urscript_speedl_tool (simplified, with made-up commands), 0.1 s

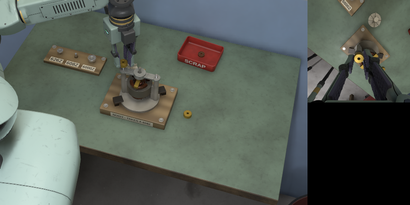R -57 990 957, 0 100 0, 88 0 48, 23. Base. Camera 1166, 2 78 63, 100 -3 0

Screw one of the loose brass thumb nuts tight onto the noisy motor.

speedl(in_tool([-0.001, -0.005, 0.025, 0.00, 0.00, 0.00]), a=5)
rq_move(255)
set_base([0.000, 0.000, 0.00])
